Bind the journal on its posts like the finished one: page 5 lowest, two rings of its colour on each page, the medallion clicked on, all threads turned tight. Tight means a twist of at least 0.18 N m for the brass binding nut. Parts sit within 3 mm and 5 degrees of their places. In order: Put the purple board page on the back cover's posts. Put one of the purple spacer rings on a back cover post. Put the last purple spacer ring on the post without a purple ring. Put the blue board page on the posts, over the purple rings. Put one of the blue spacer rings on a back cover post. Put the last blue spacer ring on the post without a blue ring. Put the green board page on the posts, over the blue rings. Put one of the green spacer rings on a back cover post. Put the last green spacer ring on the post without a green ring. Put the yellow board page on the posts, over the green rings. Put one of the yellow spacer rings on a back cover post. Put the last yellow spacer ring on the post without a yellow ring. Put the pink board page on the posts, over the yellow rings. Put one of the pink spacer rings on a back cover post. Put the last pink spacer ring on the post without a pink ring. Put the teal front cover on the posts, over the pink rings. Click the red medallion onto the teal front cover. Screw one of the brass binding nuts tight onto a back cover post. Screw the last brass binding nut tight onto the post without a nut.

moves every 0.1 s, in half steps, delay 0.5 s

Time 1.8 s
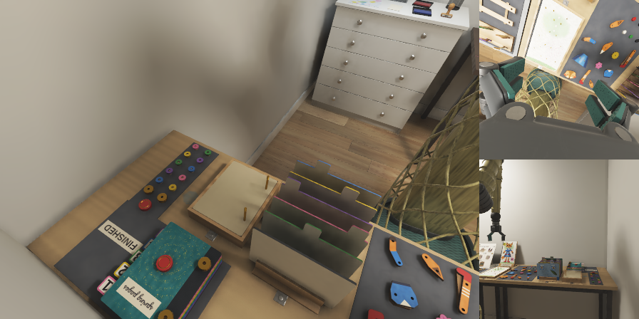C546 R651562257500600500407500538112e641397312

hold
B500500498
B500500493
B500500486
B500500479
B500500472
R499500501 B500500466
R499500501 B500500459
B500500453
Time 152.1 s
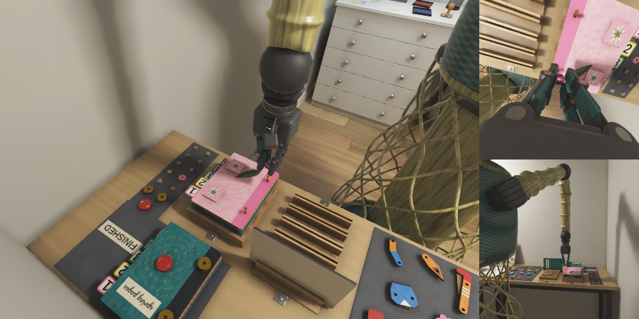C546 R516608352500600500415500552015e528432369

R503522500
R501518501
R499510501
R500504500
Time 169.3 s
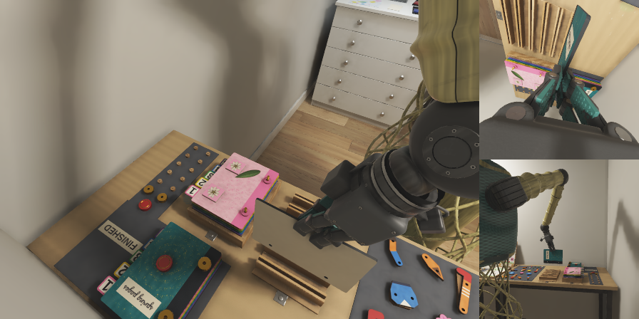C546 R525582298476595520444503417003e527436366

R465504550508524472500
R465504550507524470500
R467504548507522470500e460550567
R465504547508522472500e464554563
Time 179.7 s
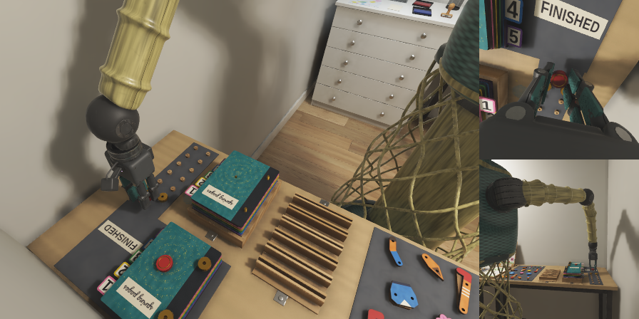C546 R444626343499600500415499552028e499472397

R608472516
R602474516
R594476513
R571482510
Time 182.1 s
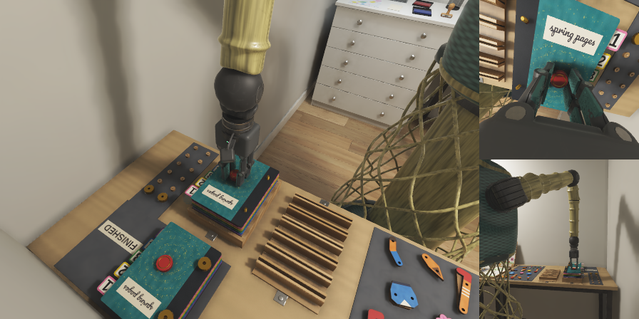C546 R497619352500600500415500552028e515445377

hold
R500522500
R500512500
R500502500e496500507
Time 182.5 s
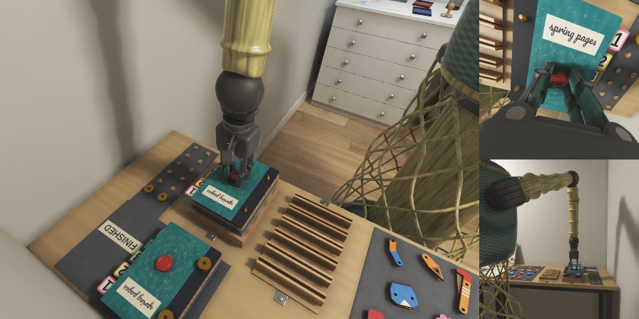C546 R497620352499600500414499552028e515446377

R501494499
R501492499
hold
hold
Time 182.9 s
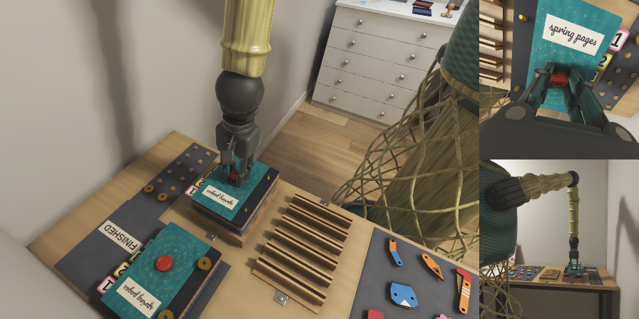C546 R497619352499600500414499552028e515446377

hold
hold
hold
R501504501
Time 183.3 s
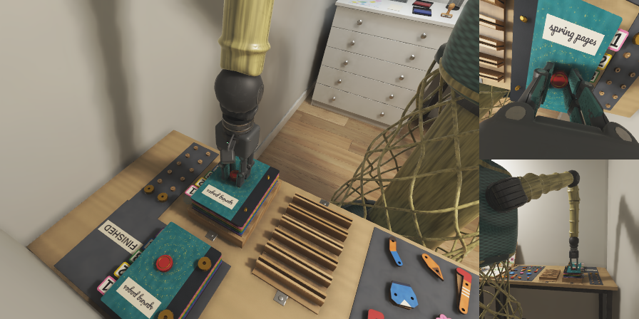C546 R497618352499600500415499552028e515445378

R500508500
hold
R500500500500500500510
R500502500
hold
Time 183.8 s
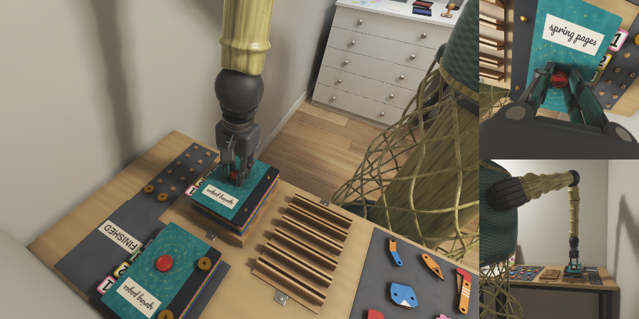C546 R497618352500600500415500552028e515445378

hold
hold
hold
R496474499
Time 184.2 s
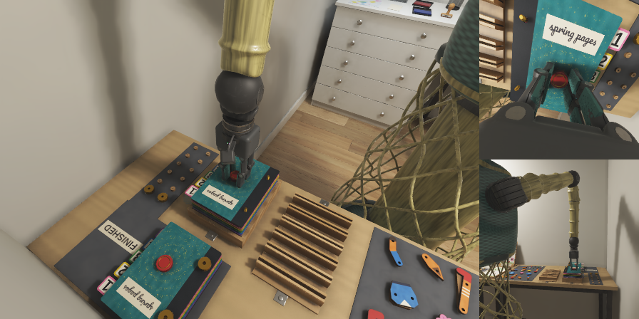C546 R497619352500600500415500552038e514446378

R483452497
R449460495
R414486491
R391502489
R387508487
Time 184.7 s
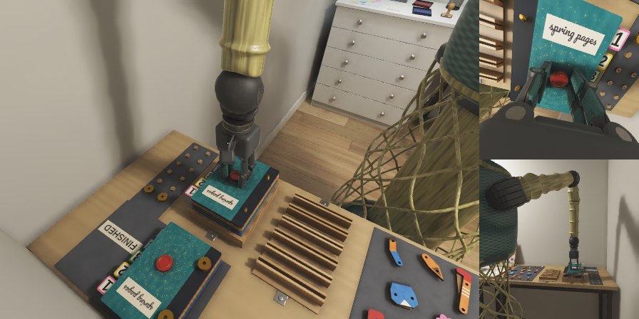C546 R496618352500600500415500552039e515444379

R394518489500500500500
R401528487500500500500
R409540487
R419546488
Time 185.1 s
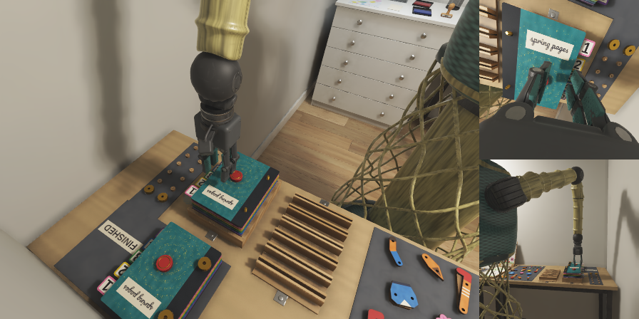C546 R480612350500600500415500552039e509445391

R441540492
R463526495
R483510497
hold
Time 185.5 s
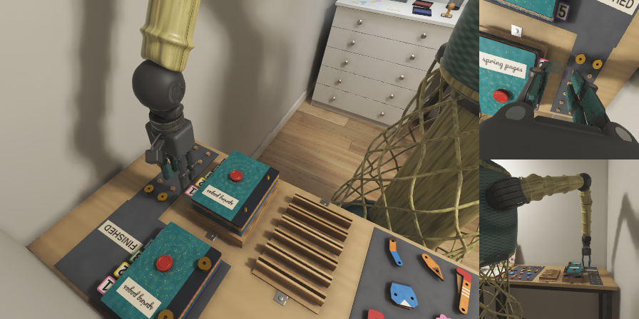C546 R458618348501600501415500552039e502461398

R500500497
hold
hold
hold
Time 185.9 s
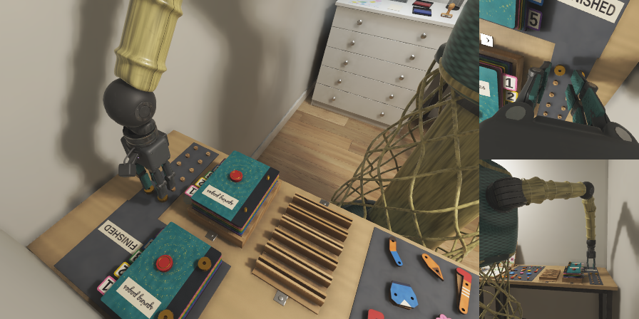C546 R449624347501600500415500552039e499471399

R503520500500500500494e494522503
R504542501
R503550503
R499540501
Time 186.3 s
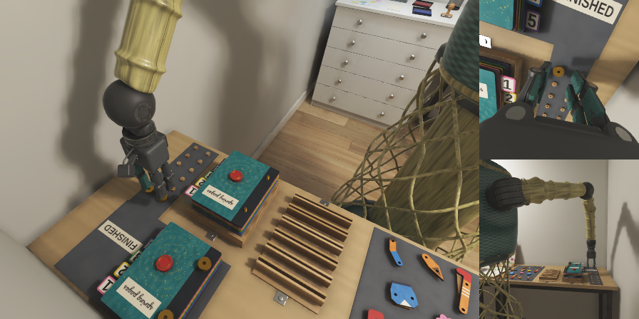C546 R448624347500600500415500552039e499471399

R501532499
R501524499
R501514499
R500506500
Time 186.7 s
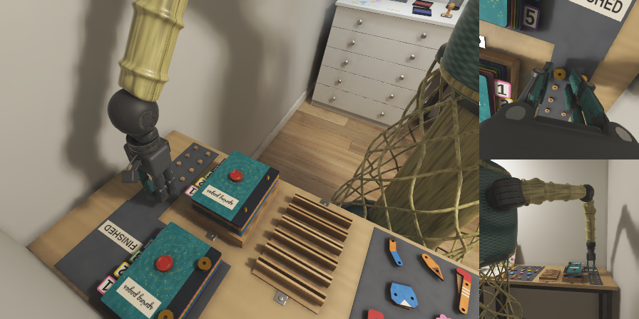C546 R449631347500600500415500552033e498477398

hold
R501498501500500500479
hold
hold
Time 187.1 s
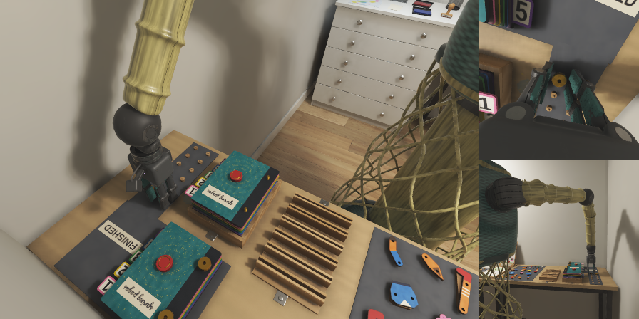C546 R449637347500600500415500552033e498482397

hold
hold
hold
R503470497
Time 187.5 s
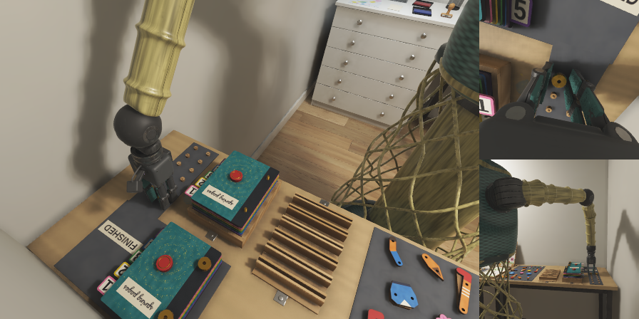C546 R449637347500600500415500552022e498481397

R508440494
R528418488
R554414482
R570416474
R580430469
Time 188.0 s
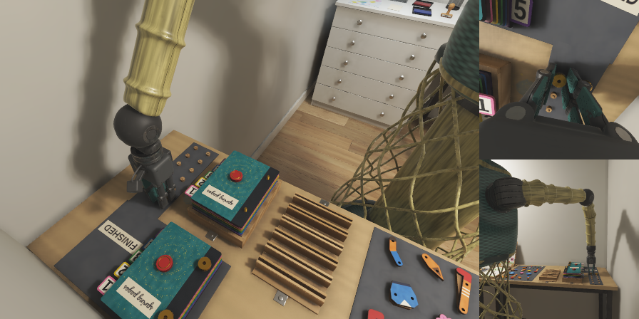C546 R449635347500600500415500552022e498479398

R591452464e535432464
R600472461
R606482461
R603482461
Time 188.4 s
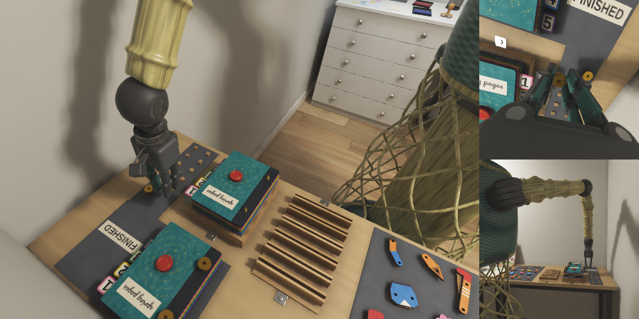C546 R459617343500600500415500552022e503460395

R599484462
R589484466
R568488477
R545492482
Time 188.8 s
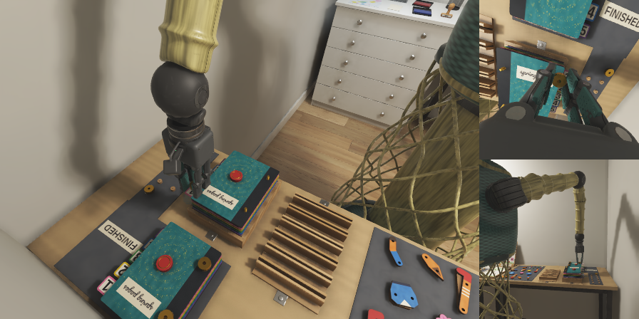C546 R480610336500600500415500552022e511447384

R523498491
hold
hold
R500498500
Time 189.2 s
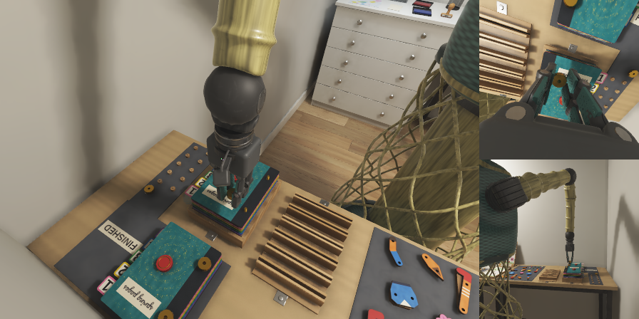C546 R498607329500600500415500552022e521439372

hold
hold
R500500500
hold
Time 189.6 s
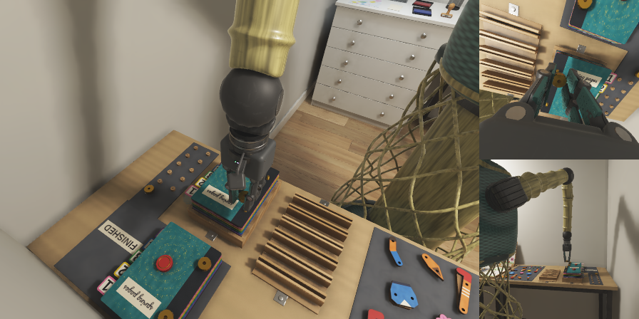C546 R501607328500600500415500552022e522439371

hold
hold
R504518501
R506536503
R506540503
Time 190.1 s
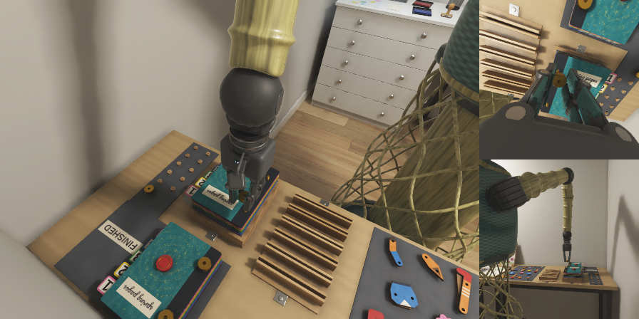C546 R501606328500600500415500552022e522439371

R503532503
R501522501
R501518501
R501516501
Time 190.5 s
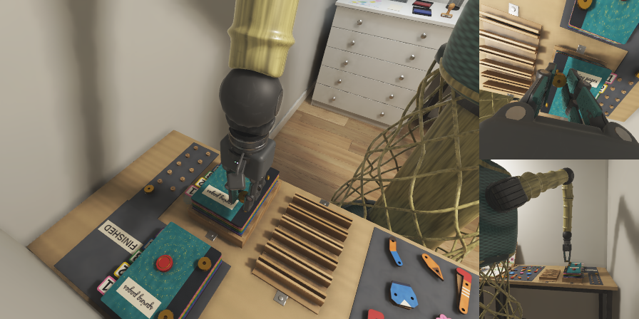C546 R502609328501600500415500552022e522442369

R500516500
R500510500
hold
hold
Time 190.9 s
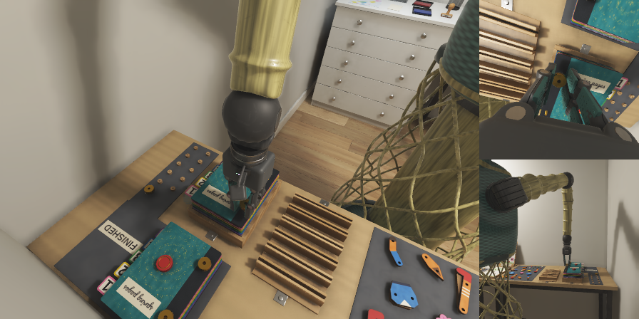C546 R502615328501600500415500552022e521446367

R500504500500542500500
R500504500500586503500
R500502500501602501500
R500502500501604501500
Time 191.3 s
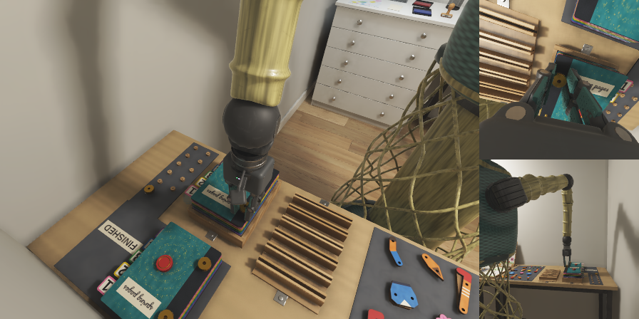C546 R502618328500600500415500552022e521447366

R500502500501604501500
R500502500501604501500e525498469
R500502500501604501500
R499502501501604501500
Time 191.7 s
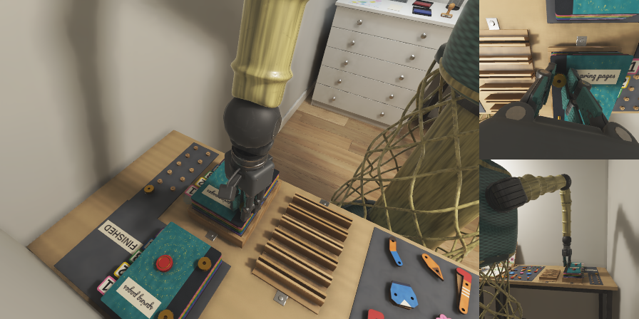C546 R502618328500600500449500586022e525447360

R499502501501602501500
R499502501501602501500
R500502500503604500500
R499502501503602500500
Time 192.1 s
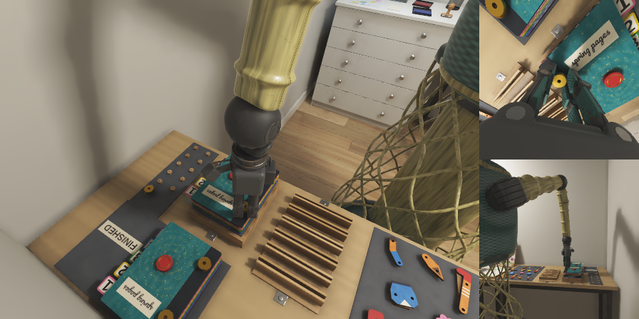C546 R502618328500600500524500597022e530446354

R499502501501598501500e528506469
R499502501501594501500e517506480
R499502501501564501500
R499502501501526501500
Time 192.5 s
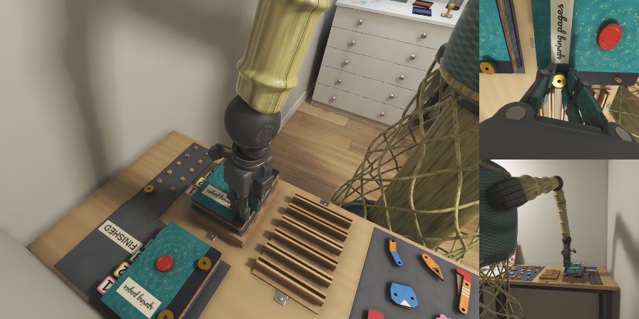C546 R502618328501600500585499553022e536447347

hold
hold
R499502501500498500514
hold
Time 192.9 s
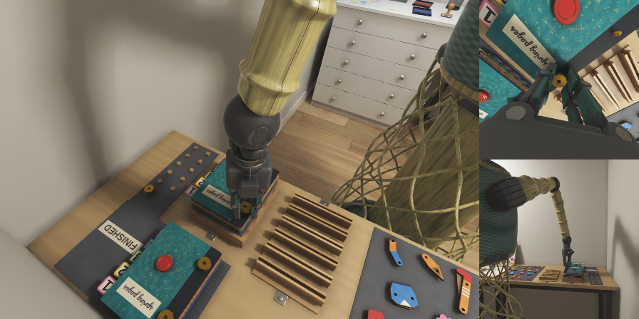C546 R502618328501600500600499493022e539447343

hold
hold
hold
hold
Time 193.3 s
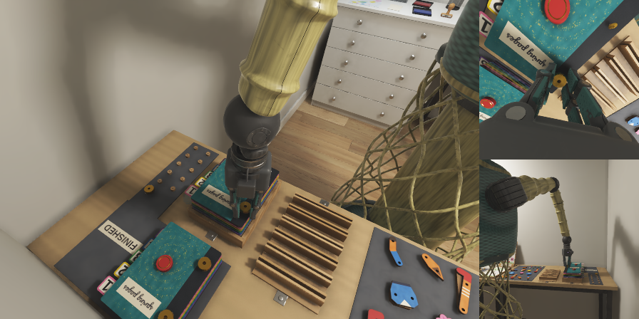C546 R502618328501600500600499491022e539447343

hold
hold
hold
R501498499500454500500
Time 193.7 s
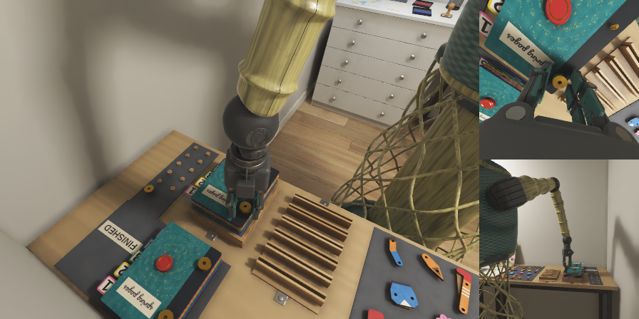C546 R502618328501600500600499491036e539447343

R501500499500408500500
R501500501500390500500
R501500501500388500500
R500500500499388499500
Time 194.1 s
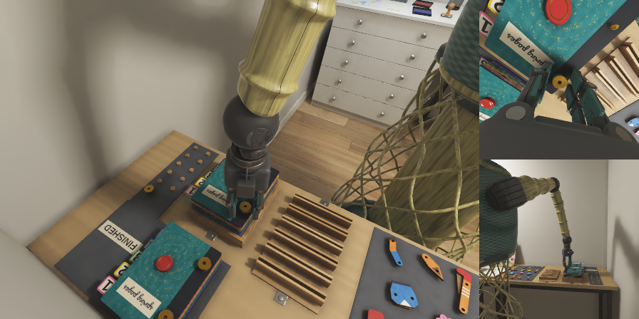C546 R502618328501600500600499491036e540447343

R501500499499390499500e464500543
R501500499500390500500
R503500500500390500500
R503498500499390499500
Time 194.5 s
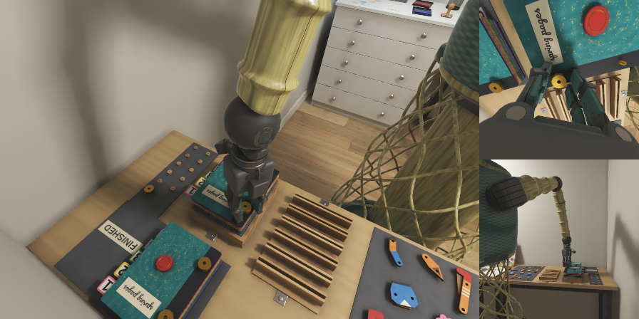C546 R502618328500600500579500562036e534446349

R500500500499390499500
R500500500499388499500e462506547
R500500500500388500500
R500500500499390501500e464510551
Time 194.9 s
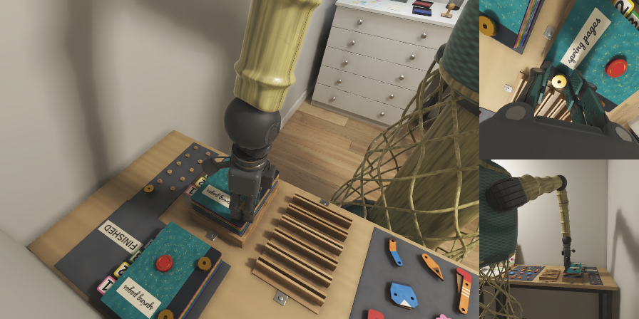C546 R502618328500600500507500600036e528446356

R504500499497390500500
R501500501499390499500
R500500500499390499500
R500500500499388499500
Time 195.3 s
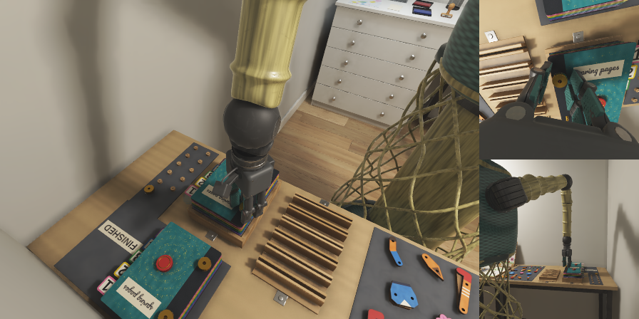C546 R502618328501600500431501572036e520448366

R501500499499388501500
R501500499499388501500
R503500500499390499500
R501500501499390499500e468536558
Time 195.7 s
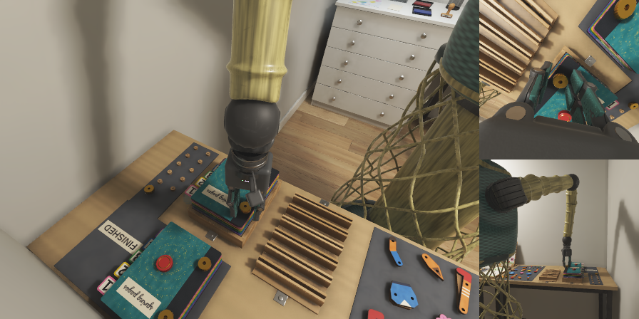C546 R502618328501600499400501498036e512452379

R500500500497390500500
R501500499497390500500
R501500499499392499500e482528538
R501500499500394500500
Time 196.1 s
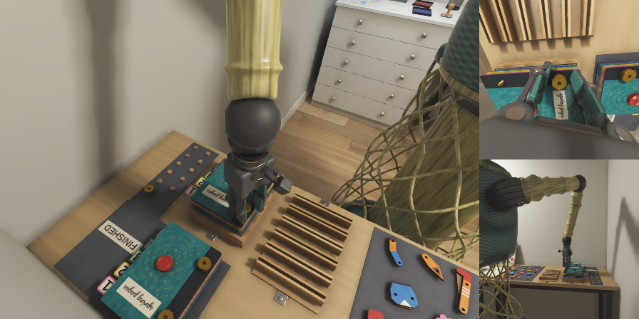C546 R502618328501600500435501424036e505458391

R500500500497394500500e488524530
R501498499497394500500e488524533
R501500501499394499500
R503500500499394499500e489528526
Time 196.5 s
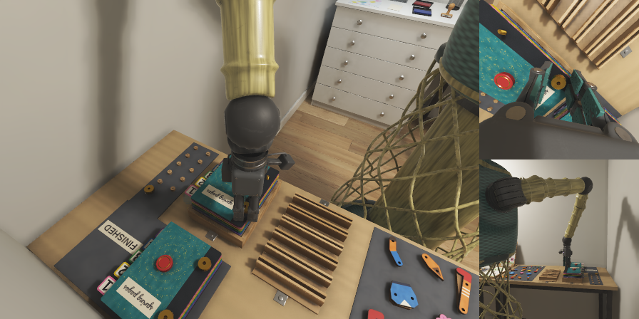C546 R502618328501600500511500401036e500464400

R501500499499394501500e484542545
R501500499499420501500
R500500503500464500500
hold
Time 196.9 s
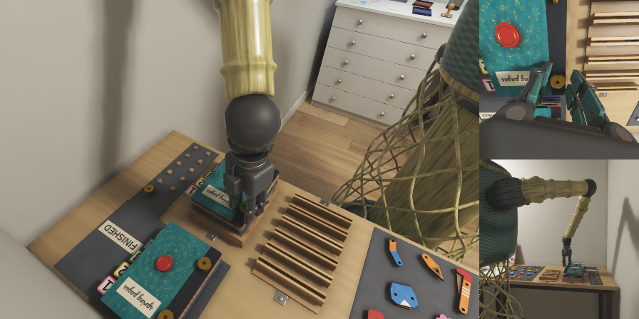C546 R502618328501600500578499438036e498469406

hold
R500500497
R494498500
R493496502
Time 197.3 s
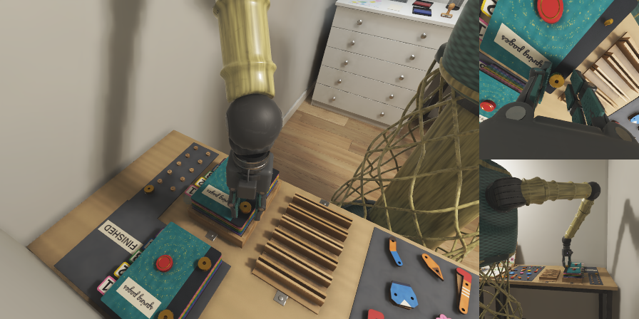C546 R502618328500600501599500489036e496474412

R494496500
hold
hold
R500500500500500500476
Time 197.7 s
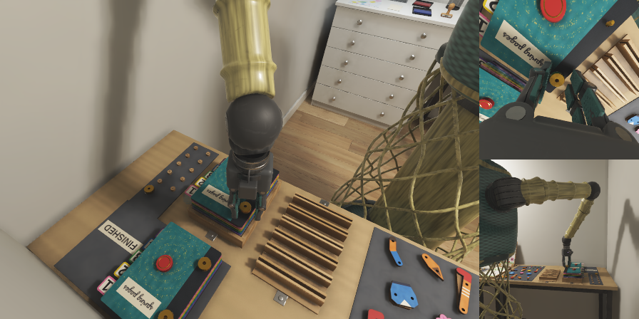C546 R502618328501600501599500489036e496474412

hold
hold
hold
R500500500500506500500
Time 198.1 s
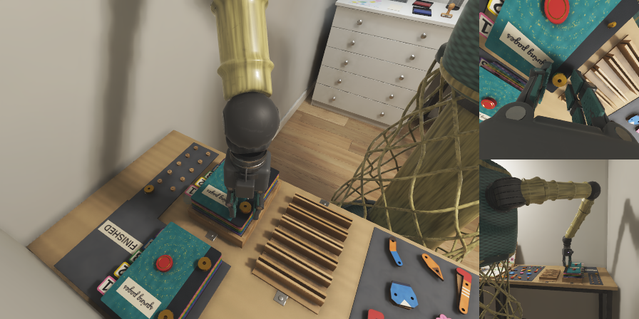C546 R501617328501600501599500489036e496474412

R500500500500542500500e505486483
R500500500500580500500
R500500500501598501500e507480482
R500500500501602501500
